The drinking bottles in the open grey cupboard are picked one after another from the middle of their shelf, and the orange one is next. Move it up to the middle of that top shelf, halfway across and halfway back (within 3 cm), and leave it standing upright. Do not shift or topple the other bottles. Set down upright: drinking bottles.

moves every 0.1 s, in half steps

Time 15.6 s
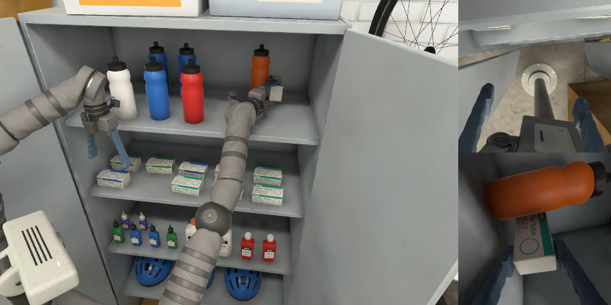C533 R543599513552500586503400498059e490642388 L404634444500600500592500461124e345603395

R499498501501498499500
R493498504501494499500
R485498508500490500500
R478498512500484500500
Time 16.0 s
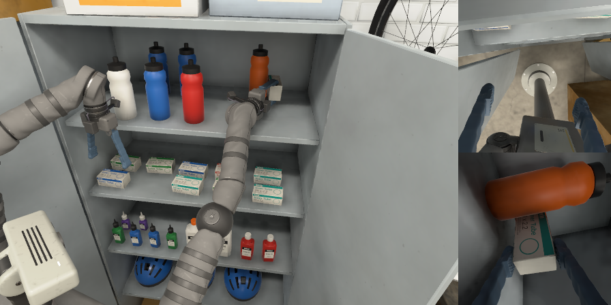C533 R542599514549500587503400498059e491643388 L404634444500600500592500461124e345603395

R468498514500478500500
R464498515501474499500
R459496514501472499500
R458496513501472501500
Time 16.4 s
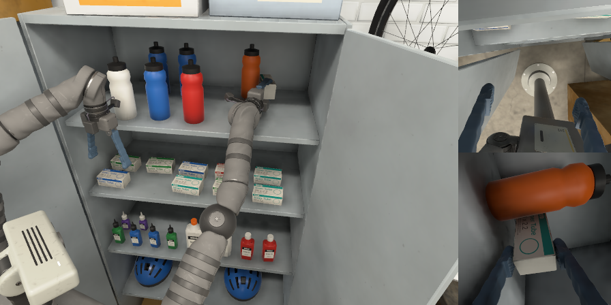C533 R535599516536500593503400499059e494643387 L404634444500600500592500461124e345603395

R458496510501474501500
R456496509500474500500
R455496507501474499500
R452496505500472500500
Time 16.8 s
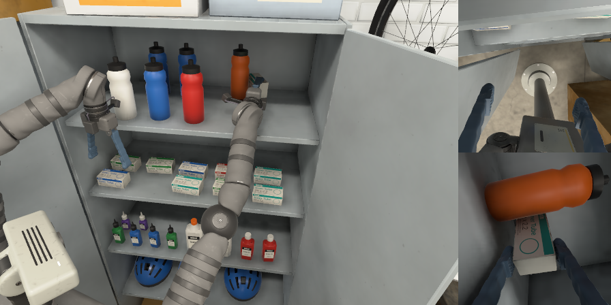C533 R527598518519500598503400500059e494644387 L404634444500600500592500461124e345603395

R452496502500474500500
R449496499500474500500
R449498496501474501500
R453498495501474501500
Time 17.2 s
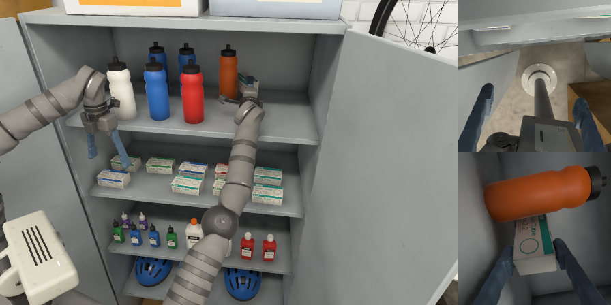C533 R518598518503500600503400500059e495645387 L404634444500600500592500461124e345603395

R454500493500476500500
R459500492500480500500
R469500493500486500500
R481500494501490501500
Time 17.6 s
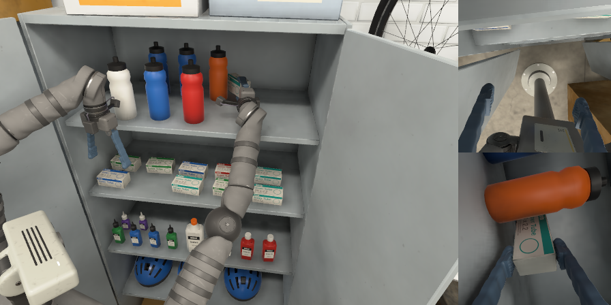C533 R511598517490500600504400501059e497646387 L404634444500600500592500461124e345603395

hold
R496498499
hold
hold
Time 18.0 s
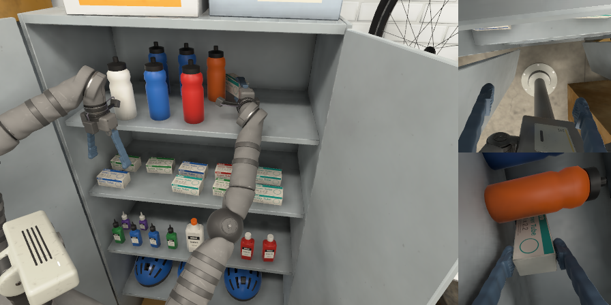C533 R510598516488500599504400500059e498646387 L404634444500600500592500461124e345603395

hold
R497500506500504500500
R493498513501506499500
R486498517501506499500
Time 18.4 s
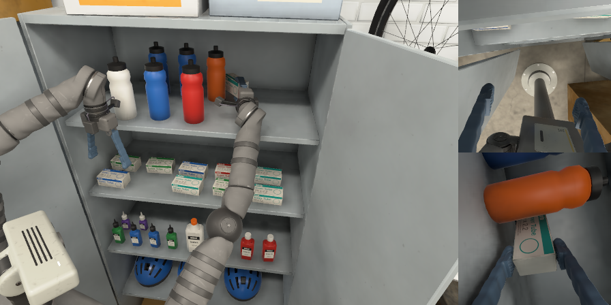C533 R509598517489500599504400500059e497646387 L404634444500600500592500461124e345603395

R486498517500506500500
R489500509500502500500
R493498502500498500500
R494500495500494500500
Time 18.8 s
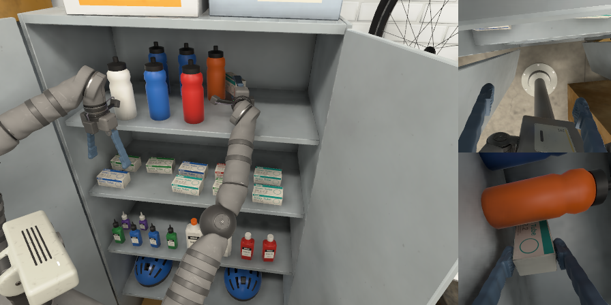C533 R507598519491500600503400501059e493645388 L404634444500600500592500461124e345603395

R493500490501490501500
R490500488501486501500
R490498485501484501500
R488498483500484500500
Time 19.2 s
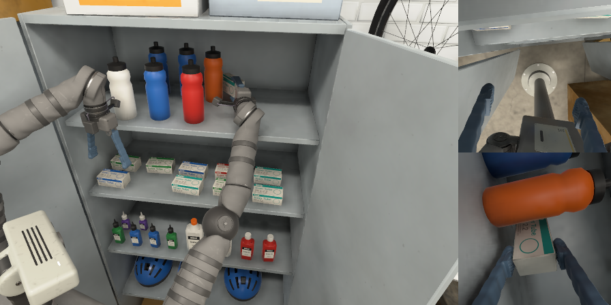C533 R505598517483500599504400500059e495646388 L404634444500600500592500461124e345603395

R487498482500486500500
R485498481500488500500
R487500479500488500500
R487500479500488500500
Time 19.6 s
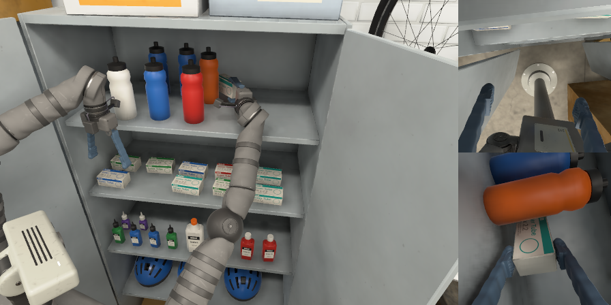C533 R503598514476500597503400501059e499647386 L404634444500600500592500461124e345603395

R485500478500488500500
R485500478500490500500
R486500476501492501500
R485500478501492501500
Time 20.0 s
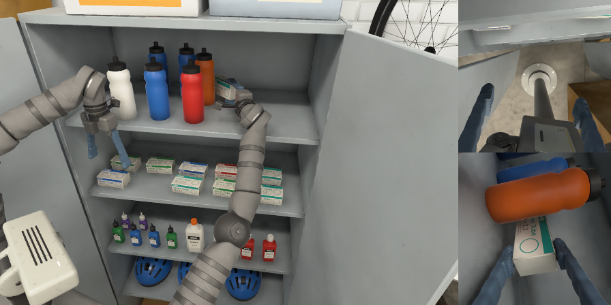C533 R500598510470500595503400501059e504649384 L404634444500600500592500461124e345603395

R487500479500492500500
R487500479500492500500
R489498482
R491498486
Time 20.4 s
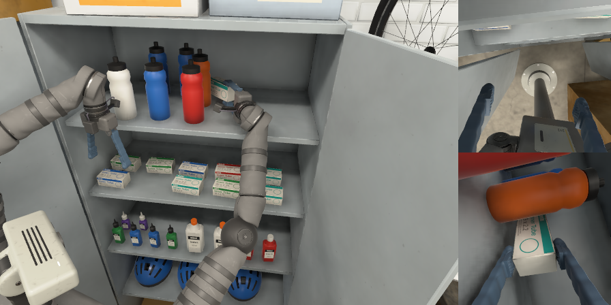C533 R498598506466500594504400502059e508651382 L404634444500600500592500461124e345603395

R494498492501498499500
hold
hold
hold
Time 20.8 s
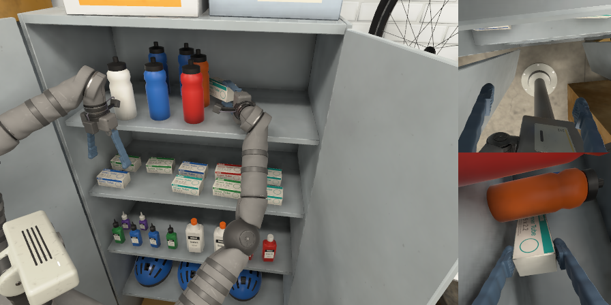C533 R497598505465500594503400501059e509652382 L404634444500600500592500461124e345603395

R507498496499500501500
R515498487497502500500
R529494469496506502500
R538490451494510503500
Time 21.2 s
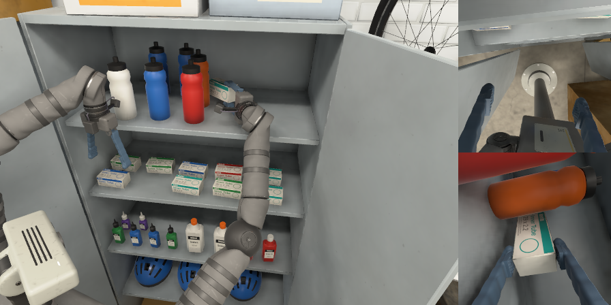C533 R499597503466502594503400503059e511652380 L404635444500600500592500461124e345603395

R543486425493512507500
R538484404493514513500
R527486389494516519500
R516488381494516521500
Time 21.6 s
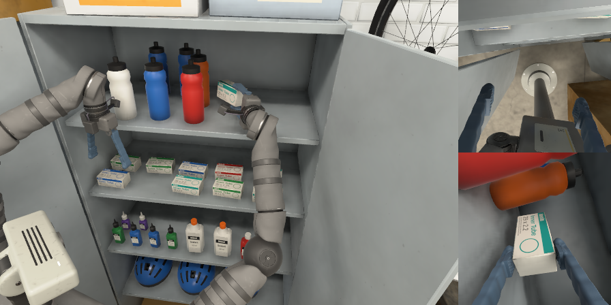C533 R507595487475504597511401506059e524653366 L404634444500600500592500461124e345603395

R501488378494514524500e559510407
R490492379494514527500e548508413
R480494380494514527500
R474496381494512527500
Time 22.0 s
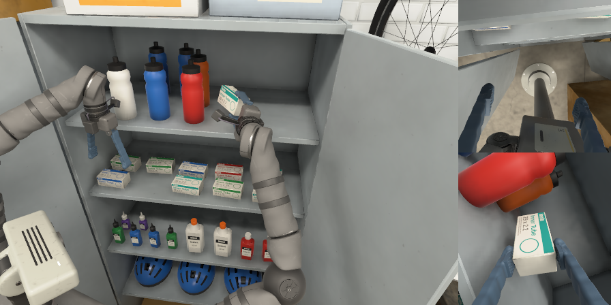C533 R506593465485504599527404508059e534654349 L404635444500600500592500461124e345603395

R465502382491510527500
R456506386490508529500
R445514392488506527500
R437522398485502527500
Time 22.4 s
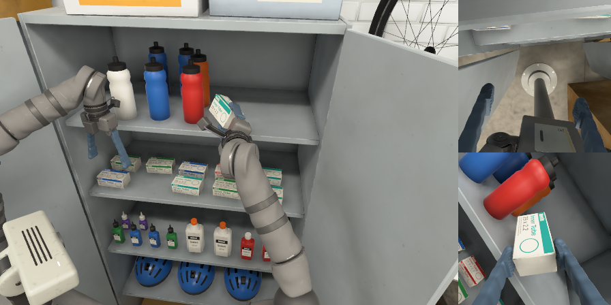C533 R498595444490507599544411511059e538654336 L404634444500600500592500461124e345603395

R427532411482498525500
R418540424478492523500
R412552442475486521500
R408562461475482521500
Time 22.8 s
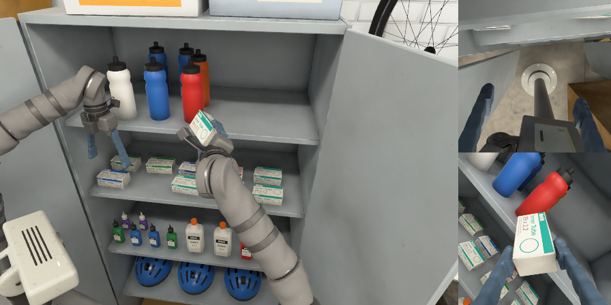C533 R484602429485518597556421523059e538652331 L404634444500600500592500461124e345603395

R410572485475478518500
R414576502475474518500
R421580517477472519500
R427584528477472519500
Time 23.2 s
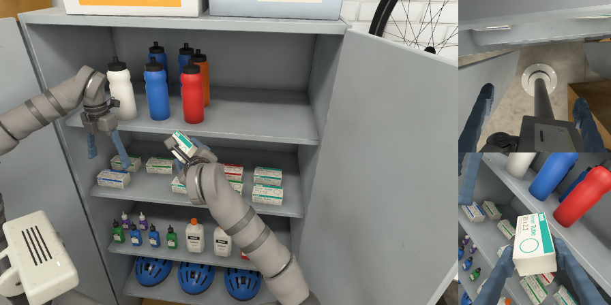C533 R468616428468530590560433543059e538655335 L404634444500600500592500461124e345603395

R433586536479474519500
R439588542481474520500
R444588546481474523500
R449586551481476526500
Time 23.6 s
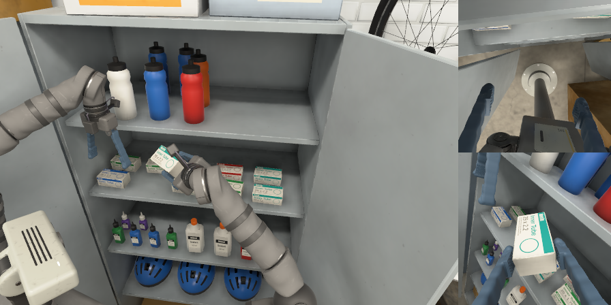C533 R457632435450536579559448561059e539664345 L404634444500600500592500461124e345603395

R451586556481478526500
R451586558481480526500
R453584563481480523500
R454580567480480522500e480556563
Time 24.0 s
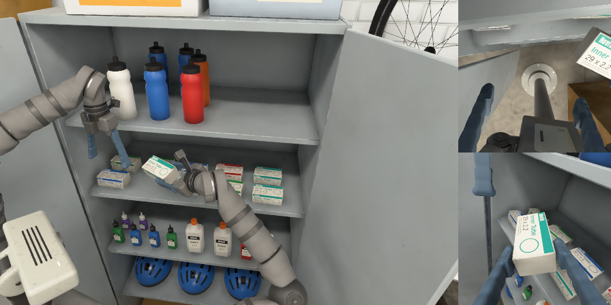C533 R448648446434536566557466575059e538676356 L404634444500600500592500461124e345603395

R453576571479478519500e471550569
R452574575479478516500
R452568578481476512500
R453564582479472508500
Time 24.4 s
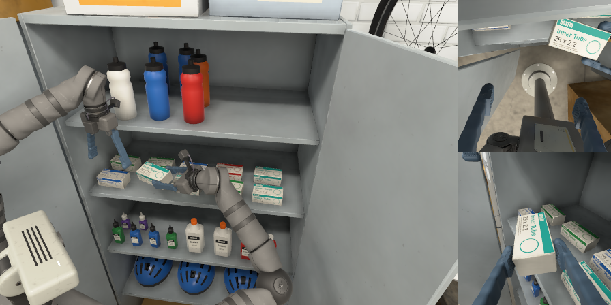C533 R439661459421536550547482586059e531684370 L404634444500600500592500461124e345603395

R456554582479470502500
R459548582480468498500
R464538573484468493500
R471530566487470491500
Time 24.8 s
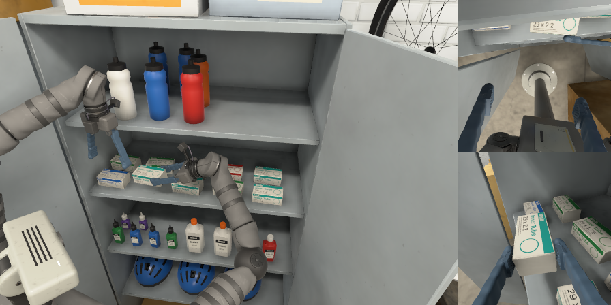C533 R431671474413542527527495596059e515683387 L404634444500600500592500461124e345603395

R481520553490476490500
R487512543491482492500
R494506530496488493500
R496502519497492494500
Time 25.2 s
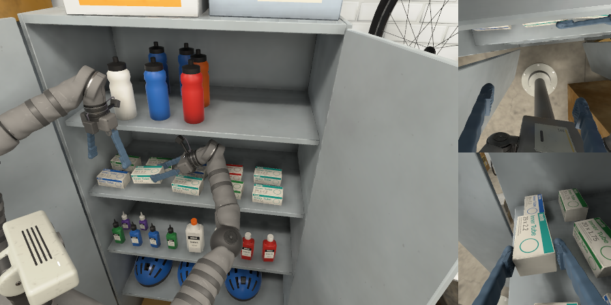C533 R428674482413547512513500599059e498674398 L404634444500600500592500461124e345603395

hold
R500498503500498500500
hold
hold
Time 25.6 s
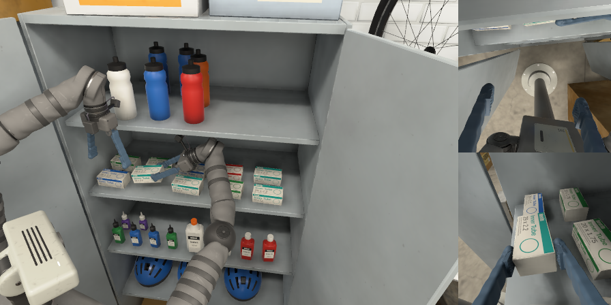C533 R428674483413549510511500599059e494672399 L404634444500600500592500461124e345603395

R500500500
R500502500
R500510500
R497522500
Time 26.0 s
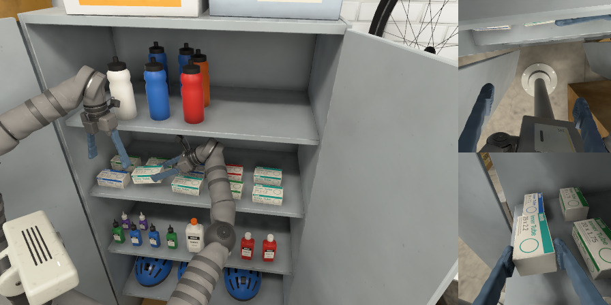C533 R428675483413549510511500599059e494673399 L404634444500600500592500461124e345603395

R497534500
R496540502
R497538500
R499530499
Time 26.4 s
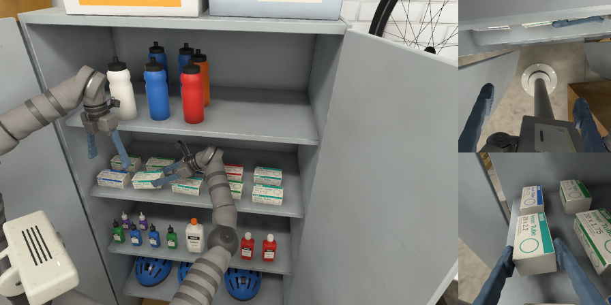C533 R427682483413548510511500599059e496677399 L404634444500600500592500461124e345603395

R501522499
R504520498
R506520500
R503516500
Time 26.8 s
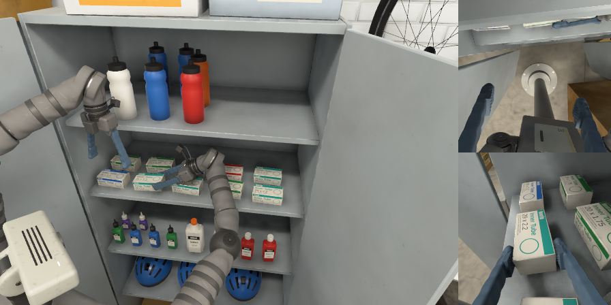C533 R428686483413548510511500599060e498680398 L404634444500600500592500461124e345603395

R503510500
hold
hold
hold
R500500500499500499525
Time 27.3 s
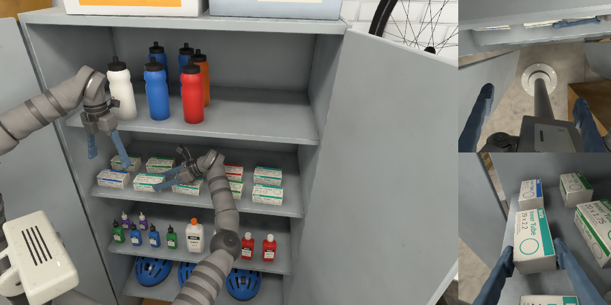C533 R428686483413548510511500599059e499681398 L404634444500600500592500461124e345603395

hold
hold
hold
hold
hold
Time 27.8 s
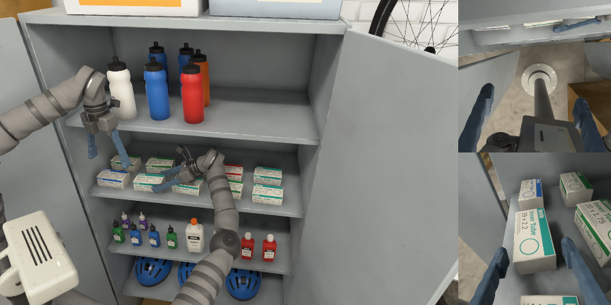C533 R428686483413548510511500599084e498681398 L404634444500600500592500461124e345603395

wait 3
R501494501
R504484498
R508466497
R515450492
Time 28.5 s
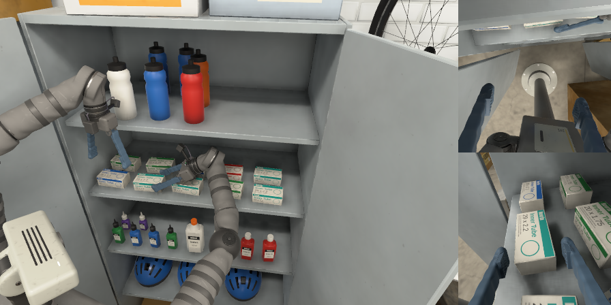C533 R429684483413548510511500599084e498679398 L404634444500600500592500461124e345603395

R523436478
R530434459500500500540
R530444435
R527464416
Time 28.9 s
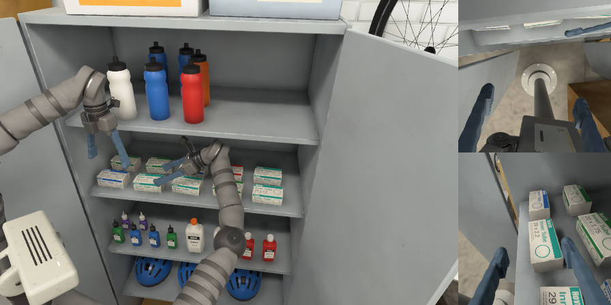C533 R434673477413549510512500599084e504674394 L404634444500600500592500461124e345603395

R519482403
R513494398
R508502403
R504504414
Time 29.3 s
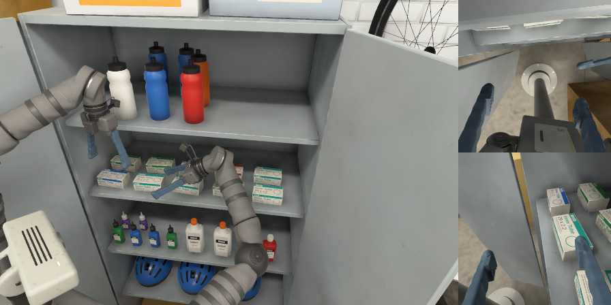C533 R436670459413549511512500599124e519679383 L404634444500600500592500461124e345603395

R502506436
R500504459
R499504480
hold
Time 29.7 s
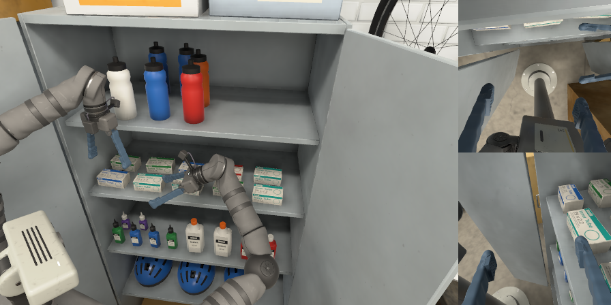C533 R437671450413548510512500599124e524681378 L404634444500600500592500461124e345603395

R500500497
hold
hold
hold
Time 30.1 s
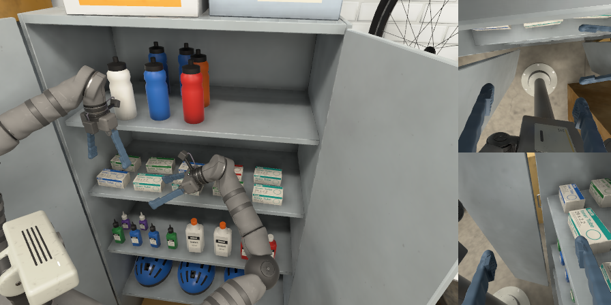C533 R437671449413548510511500599124e524681378 L404634444500600500592500461124e345603395

hold
hold
hold
hold
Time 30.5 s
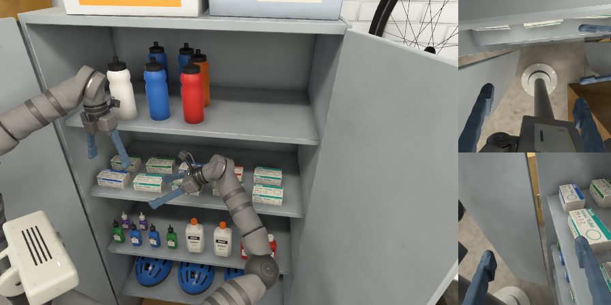C533 R437671449413548510511500599124e524681378 L404634444500600500592500461124e345603395

done
